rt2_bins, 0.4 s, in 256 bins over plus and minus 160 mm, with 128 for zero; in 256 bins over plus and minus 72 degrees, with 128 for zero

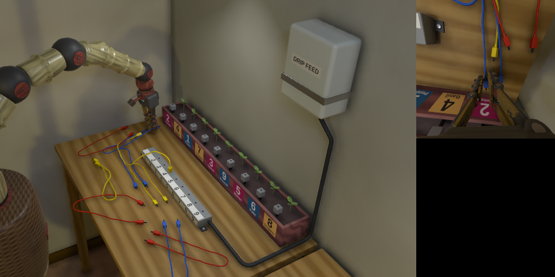R 682 492 45, 13 4 -99, -40 92 -2, 11. Base. Camera 345 -1210 1141, 28 78 -56, 95 -31 3

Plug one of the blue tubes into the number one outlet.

0 119 121 184 93 129 163 254 128 128 128
